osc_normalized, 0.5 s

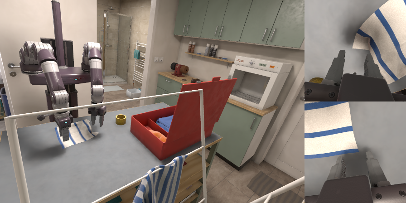R 579 -116 913, 2 0 -100, 100 9 2, 43. L 533 79 916, -1 0 -100, -71 -71 1, 40. Base. Camera 1373 -227 1462, -70 61 -38, 61 78 13

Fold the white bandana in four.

[-0.021, -0.024, -0.095, 0.003, 0.030, 0.008, 0.15, -0.018, -0.021, -0.106, -0.017, 0.011, 0.042, 0.14, 0.000, 0.000, 0.000]
